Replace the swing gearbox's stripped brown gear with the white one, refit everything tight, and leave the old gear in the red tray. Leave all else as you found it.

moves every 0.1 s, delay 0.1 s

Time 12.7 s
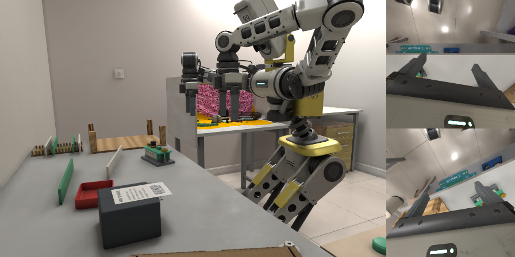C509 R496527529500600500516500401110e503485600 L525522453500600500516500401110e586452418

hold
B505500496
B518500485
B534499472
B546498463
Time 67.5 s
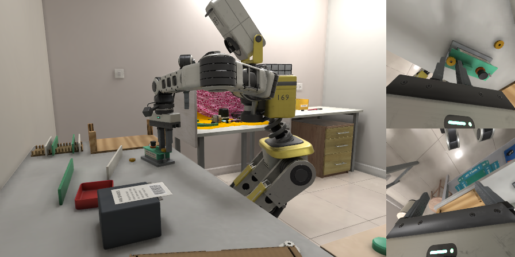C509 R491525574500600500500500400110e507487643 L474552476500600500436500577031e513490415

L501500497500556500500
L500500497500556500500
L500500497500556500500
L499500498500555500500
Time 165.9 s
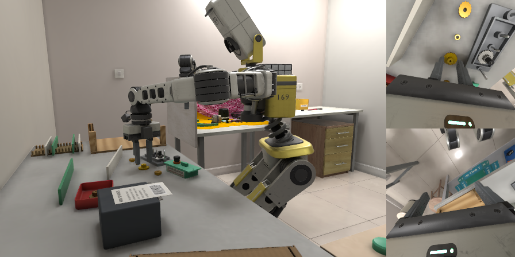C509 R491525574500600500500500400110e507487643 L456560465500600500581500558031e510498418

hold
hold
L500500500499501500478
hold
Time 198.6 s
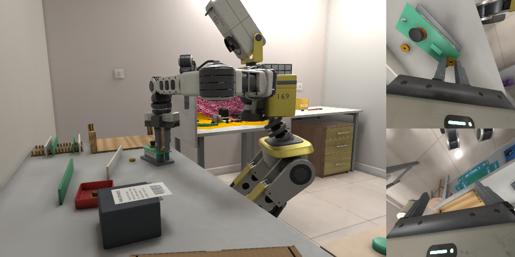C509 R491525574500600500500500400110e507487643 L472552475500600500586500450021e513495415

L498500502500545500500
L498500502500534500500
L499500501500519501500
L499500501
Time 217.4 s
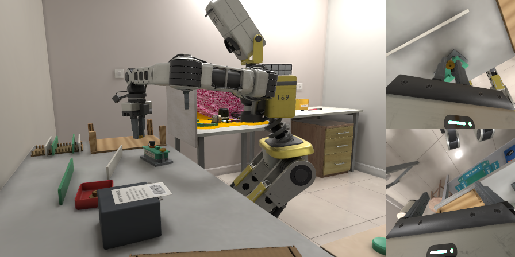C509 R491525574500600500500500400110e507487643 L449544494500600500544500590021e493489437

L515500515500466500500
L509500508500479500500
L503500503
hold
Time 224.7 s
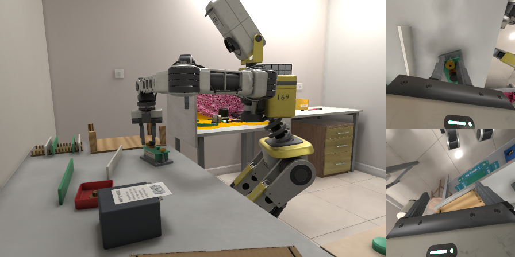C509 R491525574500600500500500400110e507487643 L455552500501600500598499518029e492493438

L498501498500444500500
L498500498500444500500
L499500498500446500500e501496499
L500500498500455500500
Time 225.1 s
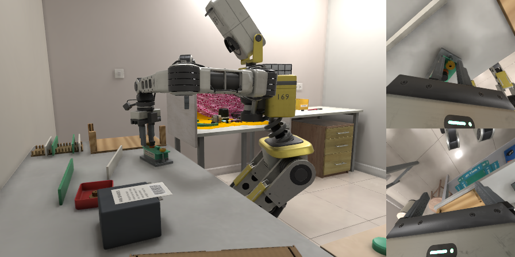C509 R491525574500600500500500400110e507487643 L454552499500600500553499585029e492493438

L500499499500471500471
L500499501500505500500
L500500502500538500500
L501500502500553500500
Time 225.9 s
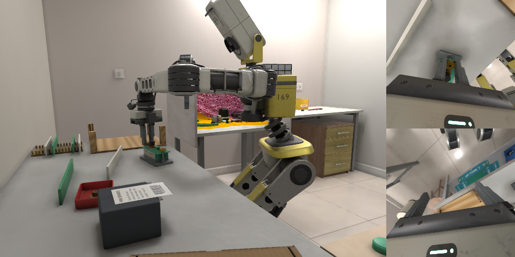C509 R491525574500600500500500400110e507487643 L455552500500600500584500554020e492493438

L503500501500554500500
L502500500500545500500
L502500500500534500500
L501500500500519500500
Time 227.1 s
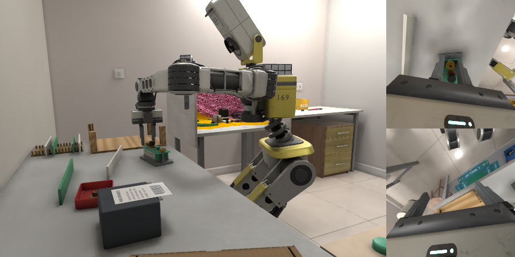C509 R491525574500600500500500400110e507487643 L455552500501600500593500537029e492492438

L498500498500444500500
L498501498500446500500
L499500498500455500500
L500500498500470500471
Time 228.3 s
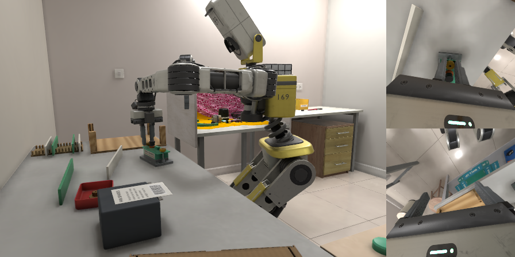C509 R491525574500600500500500400110e507487643 L455552500501600500594499535020e492493438

L502500500500545500500
L501500499500530500510
L500500500500496500509
L498500500500462500500
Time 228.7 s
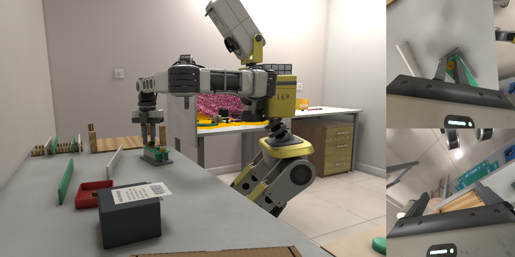C509 R491525574500600500500500400110e507487643 L456552500500600500596499471020e492494438

L497500500500447500500e499496502
L497500500500444500500
L498500499500444501500
L499501498500444500500
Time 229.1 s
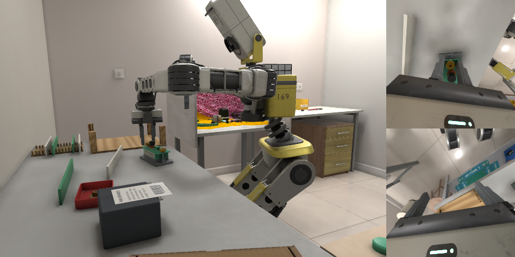C509 R491525574500600500500500400110e507487643 L455552500501600500593499538029e492493438

L498500498500444500500
L498500498500446500500
L499500498500455500500e501497499
L500500499500470500471
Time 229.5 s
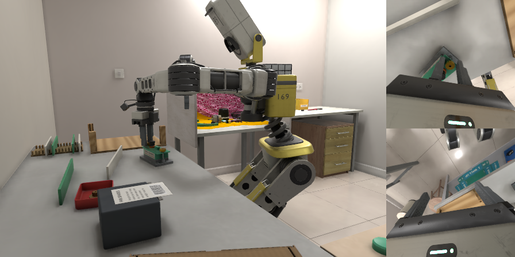C509 R491525574500600500500500400110e507487643 L454552499500600500535500594029e492493438

L500499501500505500500
L501499502500538500500
L501499502500553500500
L502499502500556500500
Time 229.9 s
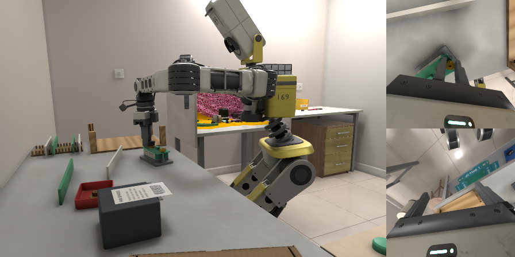C509 R491525574500600500500500400110e507487643 L454552499500600500537500593020e492492438

L502499502500556500500
L502499502500556500500e500499500
L503499501500556500500
L503499500500554500500
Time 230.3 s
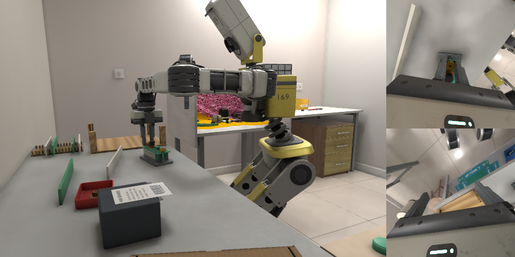C509 R491525574500600500500500400110e507487643 L455552500500600500594500535020e492493438

L502499500500545500500
L502499500500534500500
L501499500500519500500
hold
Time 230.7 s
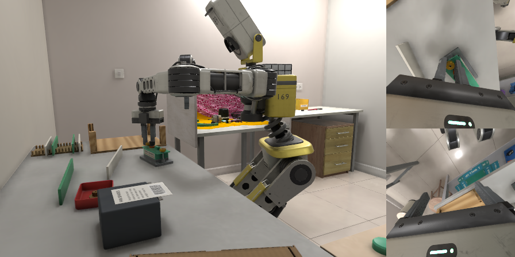C509 R491525574500600500500500400110e507487643 L456552500500600500595500469020e492494438

hold
hold
hold
hold
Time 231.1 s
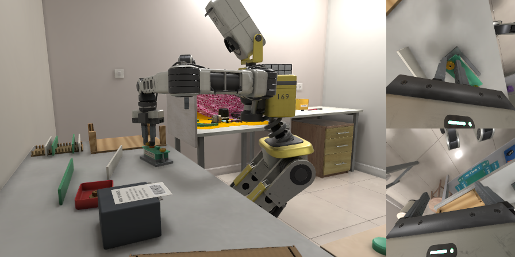C509 R491525574500600500500500400110e507487643 L456552500500600500593500464020e492494438

L500498500
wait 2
L499498500500477500510
L498498500500454500509e500494501
L497500499500445500500
L497501499500444500500
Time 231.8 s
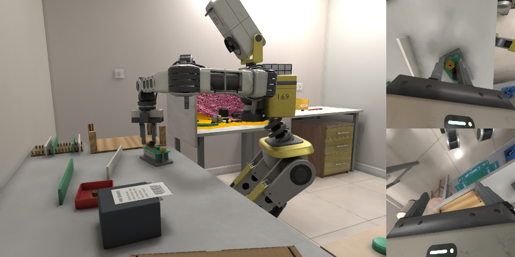C509 R491525574500600500500500400110e507487643 L456552500500600500600500496029e492493438

L498500499500444500500
L499500499500444500500
L499500498500444500500
L499501497500446500500
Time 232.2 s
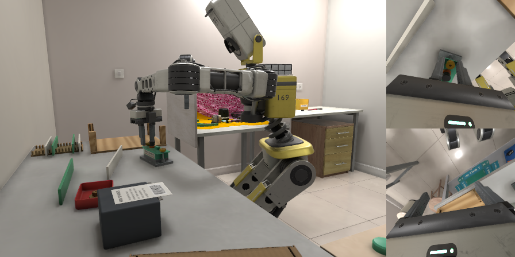C509 R491525574500600500500500400110e507487643 L454552500500600500569500572029e492492438

L499501498500455500500
L499500499500470500471
L500500500500505500500e500498500
L501500501500538500500e500498500
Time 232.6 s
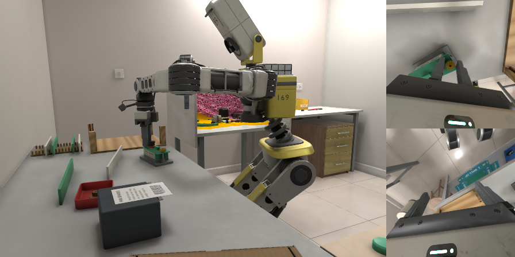C509 R491525574500600500500500400110e507487643 L454552499500600500511500599027e492493438

L501500502500553500500
L502500502500556500500
L502500501500557500500
L502500501500556500500
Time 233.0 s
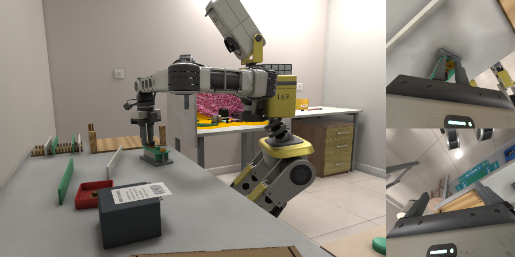C509 R491525574500600500500500400110e507487643 L454552500500600500571500570021e492493438

L503500500500556500500
L503500499500554500500
L502500499500545500500e501497499
L501500499499530500510
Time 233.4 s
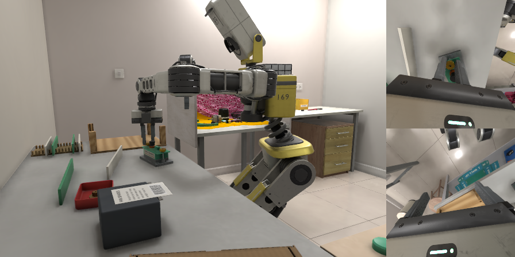C509 R491525574500600500500500400110e507487643 L455552500500600500600500495021e492494438

L500500499499496500507
L498500499500462500500
L497500500500447500500
L497500500500444500500
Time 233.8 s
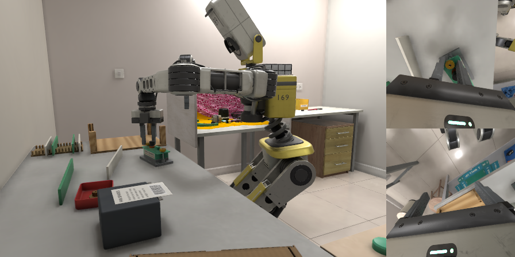C509 R491525574500600500500500400110e507487643 L455552500500600500600500497028e492493438

L498500500500444500500
L498500499500444500500
L498500498500444500500e501495499
L499500498500446500500
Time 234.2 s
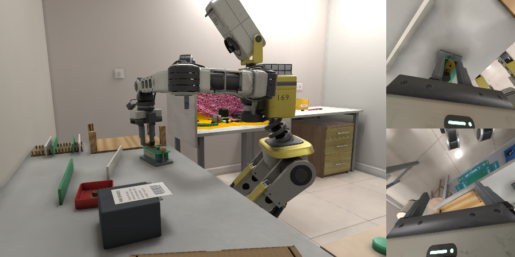C509 R491525574500600500500500400110e507487643 L454552499500600500569500572028e492493438

L499499498500455500500
L500500499500470500472
L500500500500505500500
L501500502500538500500
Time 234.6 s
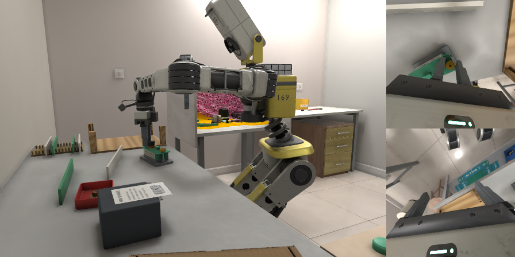C509 R491525574500600500500500400110e507487643 L454552499500600500511500599021e492492438

L501500502500553500500
L502500502500556500500
L502500502500556500500
L503500501500556500500
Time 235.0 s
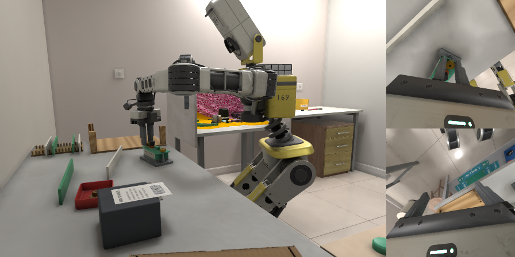C509 R491525574500600500500500400110e507487643 L454552500501600500571500570021e492493438

L503500500500556500500e500498500
L503500500500554500500
L502500500500545500500
L502500499500534500500
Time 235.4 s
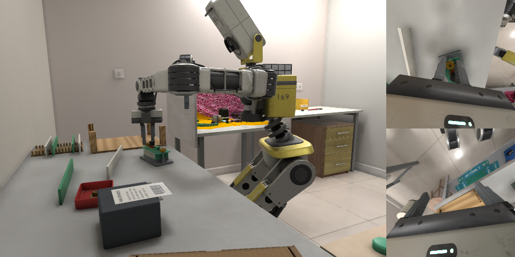C509 R491525574500600500500500400110e507487643 L455552500500600500600500495021e492493438

L501500499500519500500
hold
hold
L499500499500476500510
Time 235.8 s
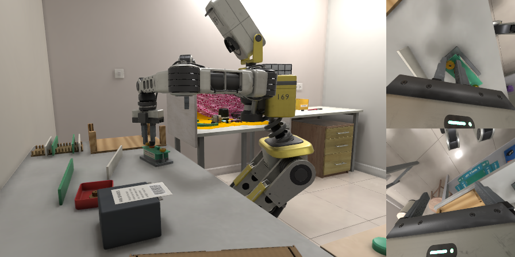C509 R491525574500600500500500400110e507487643 L456552500500600500593500463021e492493438

L497500499500453500507
L497500499500445500500
L497500500500444500500e499496502
L498500500500444500500
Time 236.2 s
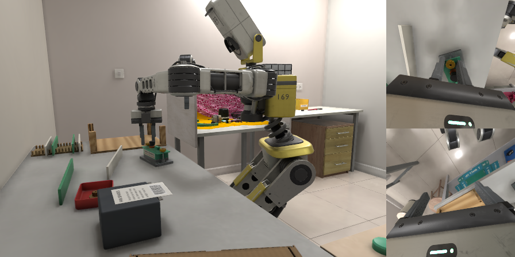C509 R491525574500600500500500400110e507487643 L455552499501600500598499517028e492493438

L498500499500444501500
L498500498500444500500
L499500497500446500500
L499500498500455500500
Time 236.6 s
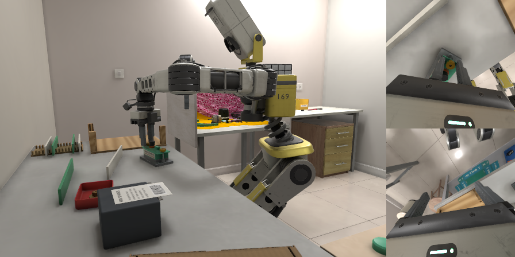C509 R491525574500600500500500400110e507487643 L454552499500600500553500585028e492492438

L500500499500470500472
L500500500500505500500
L501500501500538500500e499498502
L501500502500553500500
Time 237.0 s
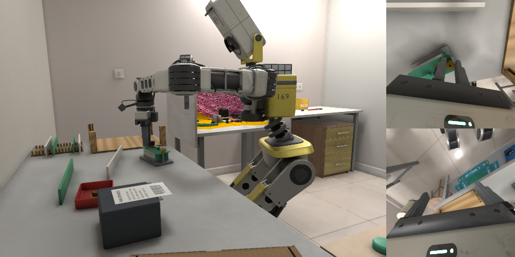C509 R491525574500600500500500400110e507487643 L454552499500600500519499598021e492493437

L502500501500556500500
L502500501500556500500
L502500501500556500500
L502500500500556500500
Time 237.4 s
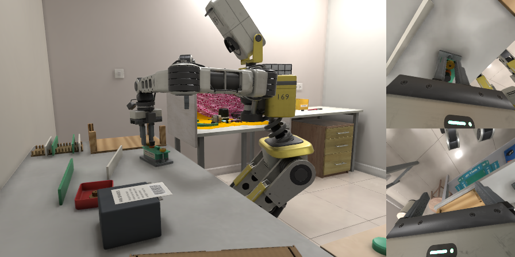C509 R491525574500600500500500400110e507487643 L455552500500600500584499554020e492493438

L502500499500554500500
L502500499500545500500e501497499
L501500499500530500510
L500500499499495500508
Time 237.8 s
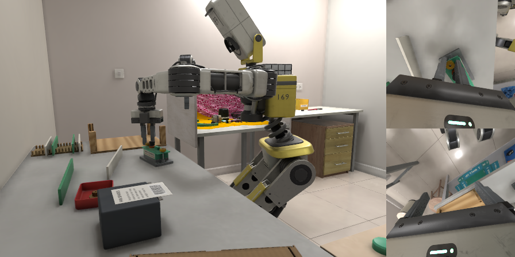C509 R491525574500600500500500400110e507487643 L456552500501600500598499480020e492493438

L498500499499462500500
L497500500500447500500
L498500500500444500500
L498500500500444500500
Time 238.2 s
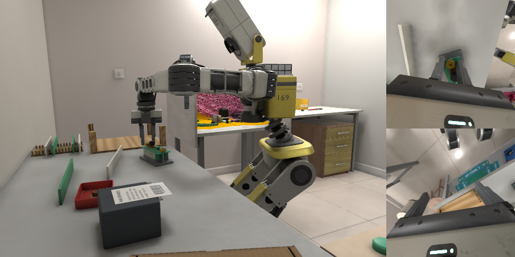C509 R491525574500600500500500400110e507487643 L455552499501600500598499518028e492493438

L498500499500445501500
L498500499500444501500
L499500498500446500500e501495499
L499500498500455500500
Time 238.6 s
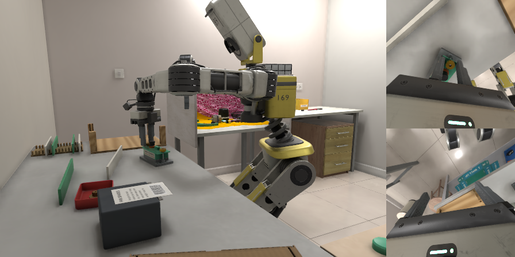C509 R491525574500600500500500400110e507487643 L454552499500600500553500585028e492493438

L499500498500470500471
L500500500500505500500
L501500501500538500500
L501500502500553500500
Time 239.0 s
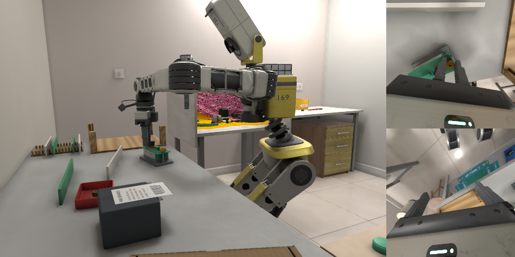C509 R491525574500600500500500400110e507487643 L454552499500600500519500598020e492492438

L502500502500556500500
L502500501500556500500
L502500501500556500500
L503500500500556500500e500498500
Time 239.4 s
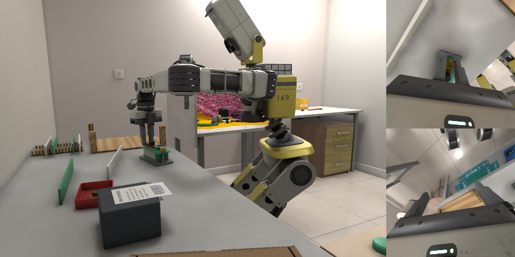C509 R491525574500600500500500400110e507487643 L455552499500600500584500554020e492493438

L503500500500554500500
L502500499500545500500
L502500499500534500500
L501500499500519500500
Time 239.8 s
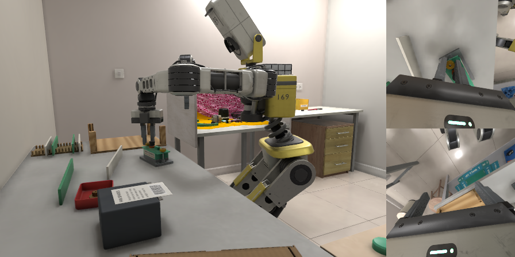C509 R491525574500600500500500400110e507487643 L456552500500600500598500480020e492493438

hold
hold
L499500499500476500510
L498500499500453500509
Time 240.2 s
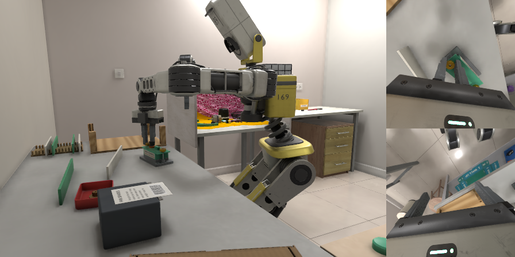C509 R491525574500600500500500400110e507487643 L456552500500600500593500463020e492493437

L497500499500444500500
L497500500500444500500e499497502
L497500500500444500500
L498500499500444500500
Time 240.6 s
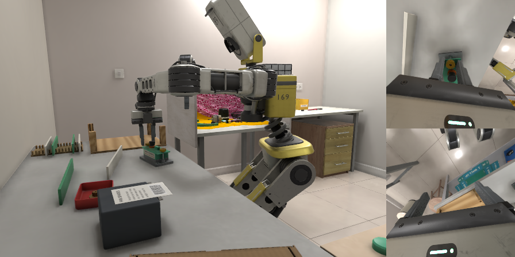C509 R491525574500600500500500400110e507487643 L455552499501600500593499537029e492493438

L499500498500444500500
L499500498500446500500
L499500498500455500500
L499500499500470500471e501495499
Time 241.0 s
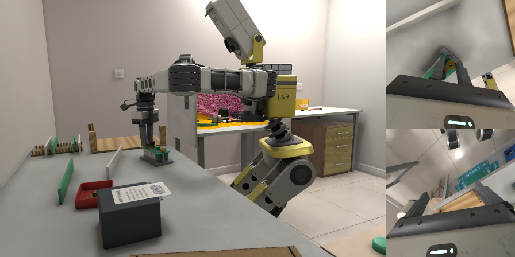C509 R491525574500600500500500400110e507487643 L454552499500600500535500594029e492493437

L500500500500505500500
L500500501500538500500
L501500502500553500500
L502500502500556500500
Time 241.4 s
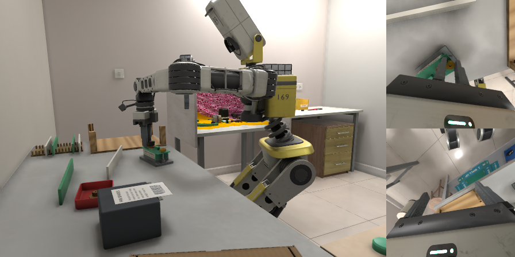C509 R491525574500600500500500400110e507487643 L454552499500600500537499593020e492492438

L502500501500556500500
L502500501500556500500
L503500500500556500500
L503500500500554500500
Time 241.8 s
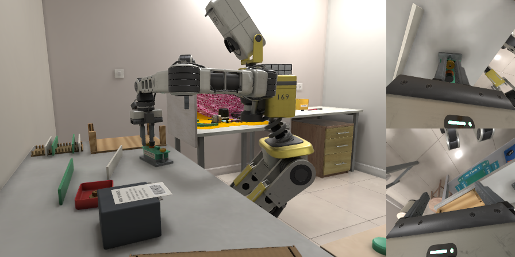C509 R491525574500600500500500400110e507487643 L455552499501600500594499535020e492493438

L502500500500545500500e500498500
L501500499500530500510
L500500500500495500509
L498500500500462500500
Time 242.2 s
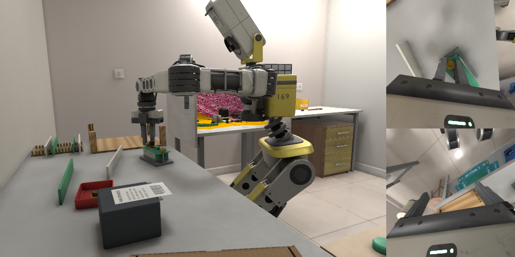C509 R491525574500600500500500400110e507487643 L456552499500600500596500471021e492493438

L497500500500447500500
L498500500500444500500
L498500499500444500500e500495501
L498500499500444500500
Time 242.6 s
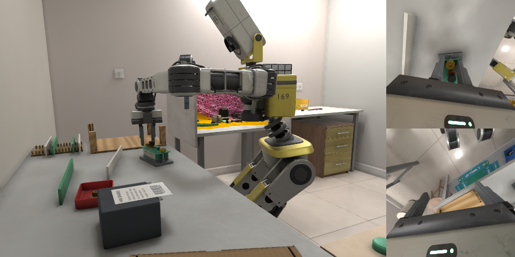C509 R491525574500600500500500400110e507487643 L455552499501600500593499538029e492494438

L498499498500444500500
L499499498500446500500
L499500498500455500500
L499500499500470500471
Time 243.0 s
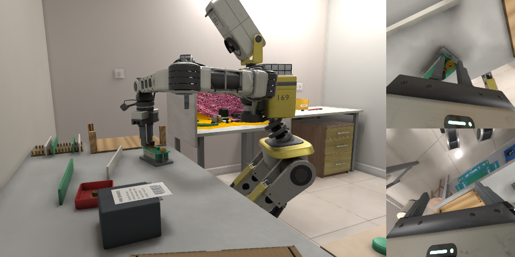C509 R491525574500600500500500400110e507487643 L454552499500600500535499594029e492492438

L500500500500505500500
L501500501500538500500
L501500502500553500500
L502500502500556500500
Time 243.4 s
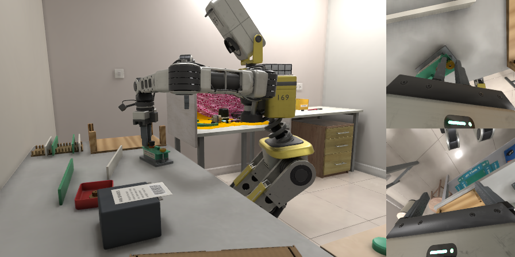C509 R491525574500600500500500400110e507487643 L454552499500600501537499593021e492493438

L502500501500556500500e500499500
L503500501500556500500
L503500500500556500500
L503500500500554500500
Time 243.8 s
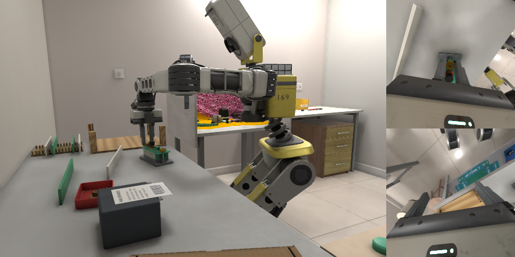C509 R491525574500600500500500400110e507487643 L455552500500600500594499535021e492493438

L502500499499545500500
L502500499499534500500
L501500499500519500500
hold
